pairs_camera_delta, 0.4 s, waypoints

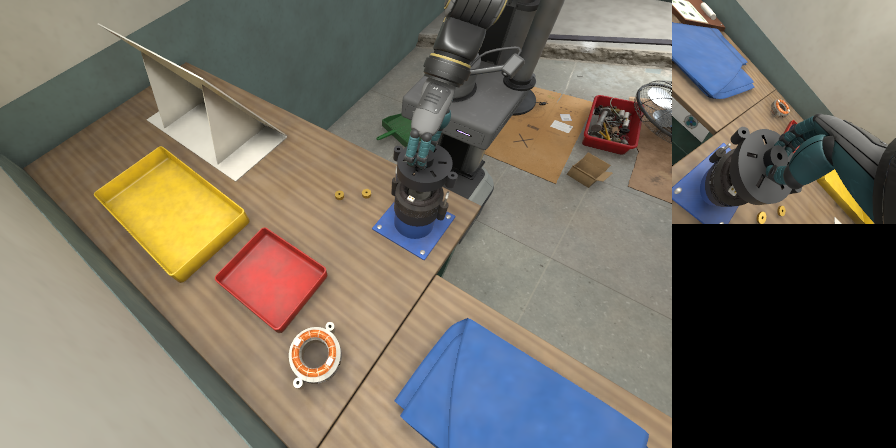R 146 -112 543, 10 54 84, -62 69 -37, 20, tips 13 22 104, 20 56 105, 5 55 105. Base. Camera 1420, -10 -53 -84

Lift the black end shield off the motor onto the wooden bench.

position x=-42 y=-17 z=-8 grip=-16 thumb thumb_x=+2 thumb_y=+22 thumb_z=-7 index index_x=-1 index_y=-12 index_z=-4 middle middle_x=+0 middle_y=-9 middle_z=-4 | base forward=+0 left=+0 turn_left=+0.0
